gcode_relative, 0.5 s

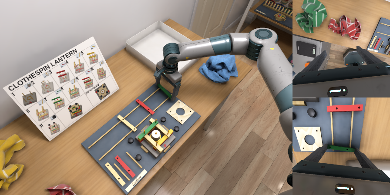R 559 -525 37, 0 0 -100, 86 -51 0, 114. L 677 244 304, 0 0 -100, 0 -100 0, 128. Base. Camera 444 99 898, 18 -52 -83, -93 -37 3

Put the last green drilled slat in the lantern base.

T1 G91 G1 X-20.7 Y69.1 Z93.2 A0.0 B-0.1 C-21.6 S103.9
T2 G91 G1 X-0.2 Y-0.1 Z0.2
